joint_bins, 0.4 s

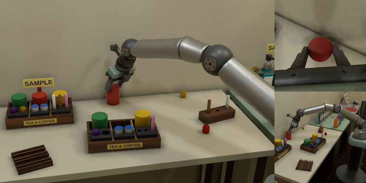R joints 54 58 1 46 -6 47 10, 507 -657 899, 24 -43 -87, -87 -49 0, 56. Torso joints 421. Camera 745 754 1573, -21 -87 -44, -97 23 2

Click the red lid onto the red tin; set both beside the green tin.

118 89 129 185 118 110 147 106 129
